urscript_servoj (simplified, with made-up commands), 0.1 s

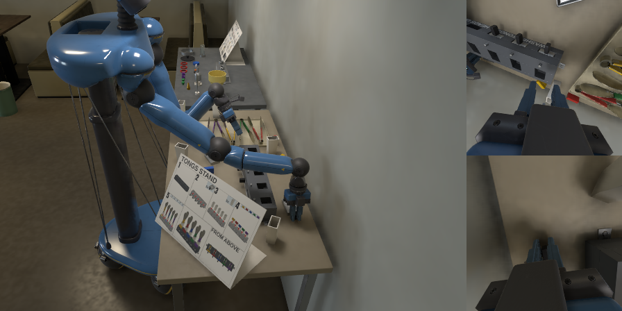R joints 18 51 41 -12 -87 68, 680 -455 19, 2 -22 -97, -100 -8 0, 16. L joints -29 13 129 0 -108 -149, 490 -10 160, 49 -27 -83, 4 96 -29, 33. Torso joints 597. Base. Camera 299 -1364 992, 10 81 -58, 99 -10 4
right: servoj([0.3086, 0.8950, 0.7107, -0.2068, -1.5158, 1.1859])
right: rq_move(211)
left: servoj([-0.5020, 0.2334, 2.2511, 0.0013, -1.8937, -2.5989])
left: rq_move(165)
set_torso([0.597])
set_base([0.000, 0.000, 0.0000])

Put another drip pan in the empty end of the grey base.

right: rq_move(255)
